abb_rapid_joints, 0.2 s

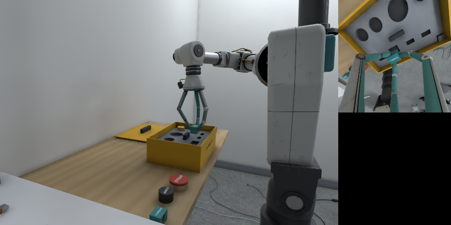R joints 111 72 -100 131 -76 91 25, 323 -225 135, -11 6 -99, -83 -55 6, 30, tips 0 -22 199, 18 11 199, -18 10 200. Torso joints 286. Base. Camera 79 539 343, 42 -89 -19, -90 -43 2
MoveAbsJ [111.4,71.6,-100.4,130.6,-76.2,91.0,25.5], vmax, fine, tool0;
g_MoveTo 29.7;
Set_thumb [0.0,-21.8,199.0];
Set_index [18.1,11.2,198.7];
Set_middle [-18.2,10.0,199.8];
Set_torso [286.2];
Set_base [0.0,0.0,0.0];

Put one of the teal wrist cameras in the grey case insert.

MoveAbsJ [111.0,71.6,-100.7,130.5,-76.8,90.7,25.4], vmax, fine, tool0;
g_MoveTo 14.9;
Set_thumb [0.0,-15.7,197.6];
Set_index [11.0,6.9,196.5];
Set_middle [-9.6,3.4,197.2];
Set_base [0.0,0.1,0.0];
